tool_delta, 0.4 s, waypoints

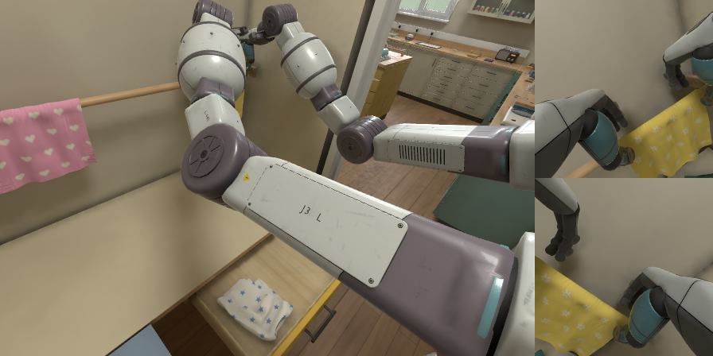R -69 297 1052, -12 96 25, -68 -26 68, 44, tips 21 26 153, 30 90 155, 6 90 155. L -197 293 910, -8 96 26, 62 26 -74, 44, tips 21 -26 153, 30 -90 155, 6 -91 154. Base. Camera 1526, 7 61 79, 99 -12 0

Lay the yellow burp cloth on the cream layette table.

R500499525500500500501t500500500 L499499526500500500499t500500500i500500500m500500500 B500500500
